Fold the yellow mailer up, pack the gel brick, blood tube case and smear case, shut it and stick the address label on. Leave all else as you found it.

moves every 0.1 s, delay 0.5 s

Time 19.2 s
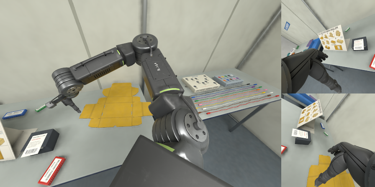C542 R419589324500600500413500549080t513490603i517586605m503589605r489590602l476588586e505531346 L366570230500600500587500450080t513510603i518411604m503410605r489410602l476412586e409531144 E440542

B492517419
B492518417
B491518416
B492518417
B492517420
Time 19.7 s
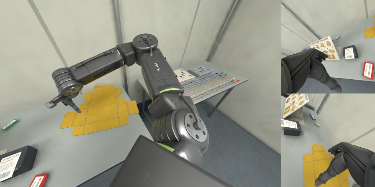C542 R419589324500600500413500549080t513490603i517586605m503589605r489590602l476588586e503531347 L366570230500600500587500450080t513510603i518411604m503410605r489410602l476412586e410531143 E440542

B493516425
B493514431
B494513438
B494511447
B495509458
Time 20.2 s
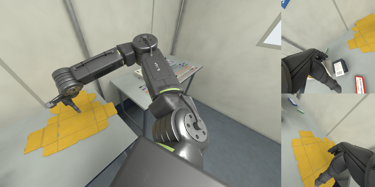C542 R418589324500600500413500549080t513490603i517586605m503589605r489590602l476588586e502531347 L366569230500600500587500450080t513510603i518411604m503410605r489410602l476412586e410531143 E440542

B497507469
B498504481
hold
hold
hold
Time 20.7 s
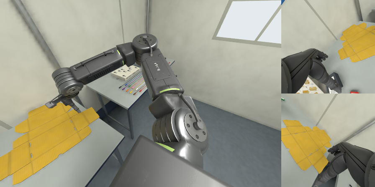C542 R419589324500600500413500549080t513490603i517586605m503589605r489590602l476588586e504531347 L366570230500600500587500450080t513510603i518411604m503410605r489410602l476412586e409531144 E440542

R502499500 L502499500
hold
hold
E503501
E519505
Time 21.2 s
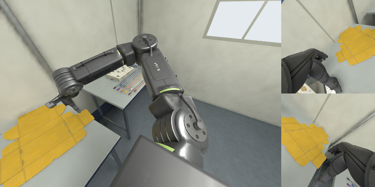C542 R419589324500600500413500549080t513490603i517586605m503589605r489590602l476588586e506531346 L366570230500600500587500450080t513510603i518411604m503410605r489410602l476412586e408531145 E440542

E548512
E583521
E615530
E637536
E647538
E642536
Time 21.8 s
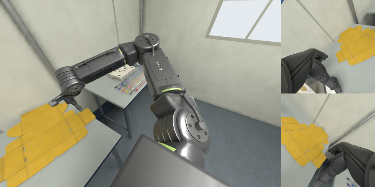C543 R422589326500600500415500552080t513490603i517586605m503589605r489590602l476588586e510531346 L366569234500600500585500447080t513510603i518411604m503410605r489410602l476412586e405530148 E442542

E624531
E593524
E557515
hold
hold
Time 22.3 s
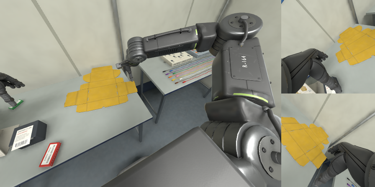C552 R493585356501600500460500592080t513490603i517586605m503589605r489590602l476588586e577527321 L395566313500600500539500408080t513510603i518411604m503410605r489410602l476412586e377527220 E477552

hold
hold
hold
hold
hold
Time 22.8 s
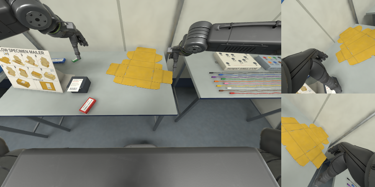C558 R543583350501600500499500600080t513490603i517586605m503589605r489590602l476588586e607525286 L435564349500600500500500400080t513510603i518411604m503410605r489410602l476412586e383525270 E500557

L501500500500501500500
L504501503501502501500
L508503507502505501500e504506510
L512505512503508502500e506511516
L517509517503511502500e507518521
L521512521504513502500e508524524
L524516524505515502500e510531527
L525520526506516501500e511537527
L525525528507516500500e512545526
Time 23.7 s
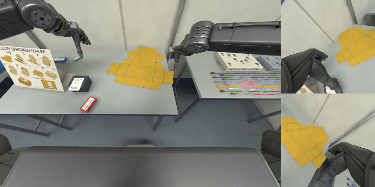C558 R544583350501600500500500600080t513490603i517586605m503589605r489590602l476588586e607525285 L437564351499600501496501400080t513510603i518411604m503410605r489410602l476412586e384525272 E500557

L523530528507515498500e513551524
Re499501501 L519536527507513497500e514558519
L512542526506511496500e514564513
L503548523505508496500e514568506
L493554520504504496500e514570498
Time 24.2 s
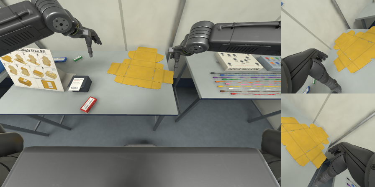C558 R544583350501600500500500600080t513490603i517586605m503589605r489590602l476588586e607525285 L446570360497600507477506403080t513510603i518411604m503410605r489410602l476412586e387535281 E500557

L484560515503501496500e513567491
L476564510502498497500e512564484
L470566504501496498500e511559479
L466565498499495499500e511553476
L466561493498494500500e510546475
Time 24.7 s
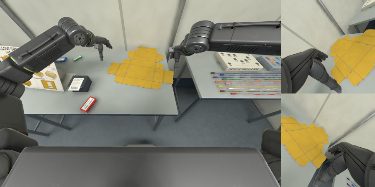C558 R544583350500600500500500600080t513490603i517586605m503589605r489590602l476588586e607525285 L452585372503599514462514409080t513510603i518411604m503410605r489410602l476412586e392557288 E500557

L467554490498494501500e508537477
L473544489498495502500e507529480
L479532490498496502500e505520486
L487519493
L494509496
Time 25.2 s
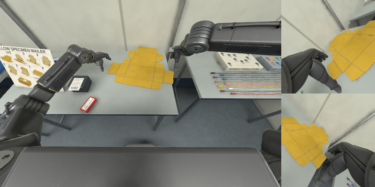C558 R544583350500600500500500600080t513490603i517586605m503589605r489590602l476588586e607525285 L442610375507599516465517408080t513510603i518411604m503410605r489410602l476412586e397582282 E500557

hold
hold
hold
hold
hold
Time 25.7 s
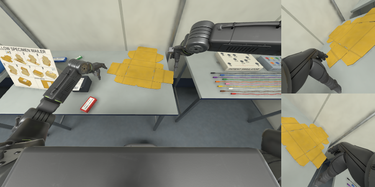C558 R544583350500600500500500600080t513490603i517586605m503589605r489590602l476588586e607525285 L432625372504599513470514406080t513510603i518411604m503410605r489410602l476412586e399593274 E500557

hold
L501498498
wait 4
R499501499
R497505499500499500500e499507504
R494511500501498500500e499514507
R491518500501496500500e499524510
R489525500502496500500e501536511
R487532500502495501500e501545511
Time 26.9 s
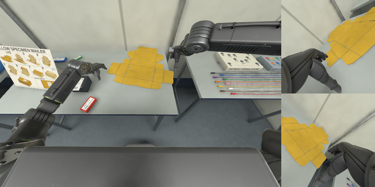C558 R544583350500600500500500600080t513490603i517586605m503589605r489590602l476588586e607525285 L432626372504599513470514405080t513510603i518411604m503410605r489410602l476412586e399593274 E500557

R487537499503496502500e501553509
R489540499504497503500e501559505 Le501500501
R493542498505500503500e502565499
R499543497505502503500e503567492
R505543495505505502500e502568486
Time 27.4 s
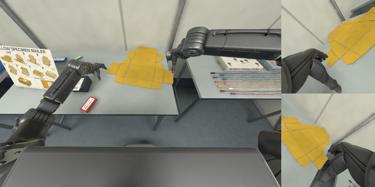C558 R541588350501600501496499600080t513490603i517586605m503589605r489590602l476588586e607531288 L432626372504599513470514405080t513510603i518411604m503410605r489410602l476412586e399593274 E500557

R512542494505507501500e502564480
R518540492505509500500e502559475
R522538491505510499500e502552472
R524534491504510499500e502544472
R524529490503510498500e502536474
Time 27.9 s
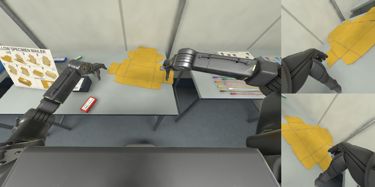C558 R537604350498600506493494600080t513490603i517586605m503589605r489590602l476588586e607554289 L432626372504599513470514405080t513510603i518411604m503410605r489410602l476412586e399593273 E500557

R521522491502508498500e501527478
R516516493501506498500e500519484
R510509495
hold
hold
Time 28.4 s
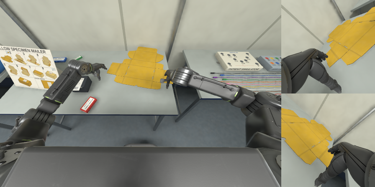C558 R543619348498599512505488599080t513490603i517586605m503589605r489590602l476588586e608577280 L432626372504599513470514405080t513510603i518411604m503410605r489410602l476412586e399593274 E500557

hold
hold
R486511508495502500500 L515512501495498501500
R471523517491504501500 L531524503490496502500
R458534524486506502500 L545535506486494503500
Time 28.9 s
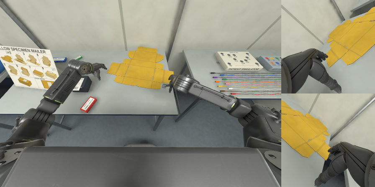C558 R550626346501599513512486598080t513490603i517586605m503589605r489590602l476588586e609584273 L432626372504599513470514405080t513510603i518411604m503410605r489410602l476412586e399593274 E500557

R454538527485506503500e445516540 L549538507485494504500
R458537523487506502500e449508536 L545537505487495504500
R464536519490504502500e455505529 L537535503490496503500
R473533513494503501500e463507518 L528533501
R480531509e471509510 L520530500
R488522505 L513521499
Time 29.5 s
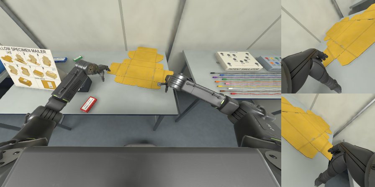C558 R543632350501600506516494599080t513490603i517586605m503589605r489590602l476588586e601589280 L439632373502600505473505404080t513510603i518411604m503410605r489410602l476412586e405595279 E500557

hold
hold
hold
hold
R500504499 L500504499
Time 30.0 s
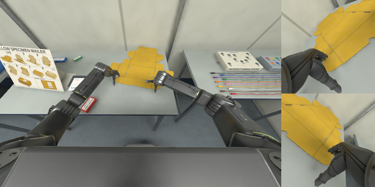C558 R529646357499600491522509597080t513490603i517586605m503589605r489590602l476588586e584592290 L454646374499600492479492403080t513510603i518411604m503410605r489410602l476412586e419598285 E500557

R500509499 L500509499
R500511499 L500511499
R501509499 L500509498
R502505496501499500500 L501505494500499501500
R503503490m501501500 L502503487
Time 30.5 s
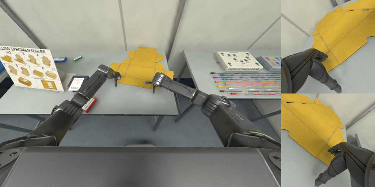C558 R528649358498600491522509597080t513490603i517586605m503589605r489590602l476588586e582593290 L455649374499600492479492403080t513510603i518411604m503410605r489410602l476412586e421599286 E500557

R505503482500497500500 L504502476499497500500
R508502474499497500500 L505502465499496500500
R510502465499495500500m499496501 L507501452499495500500m501506502
R512501457498494500500m499494502 L509501442499494500500m501507502
R513501452498493500500m499493502e532498478 L511501434498494500500m501508502
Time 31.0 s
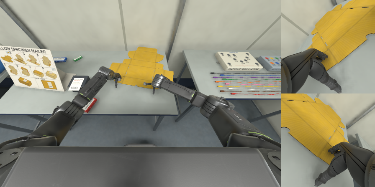C558 R528652358499600493521508597080t513490603i517586605m503590605r489590602l476588586e581594290 L455652373498600492479492403080t513510603i518411604m503408605r489410602l476412586e422600286 E500557

R514502449498493500500m499493502e533496476 L511502430498493500500
R514502448498493500500m499493501e532495475 L512502429498493500500m500506501
R514502449498493500500m500493501e530495474 L512502430498493500500
R513502451498493500500e527495475 L511502435498493500500
R512502456498494500500m500494501e523494477 L511502440498494500500
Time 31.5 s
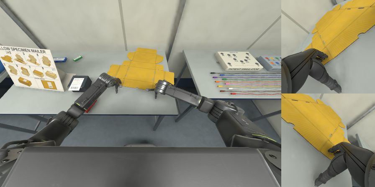C558 R531652347499600493515507599080t513489603i517586605m504593604r489590602l476588586e589595284 L458652358499600493485493401080t513510603i518411604m503408605r489410602l476412586e416605275 E500557

R509502463498495500500e519494481 L509502449498495500500
R508502469498496500500m499496502 L508502458498496500500
R505502477498497500500 L505502469498497500500m500503501
R504502484 L504502478498497500500
R502500491 L502500488m500503501
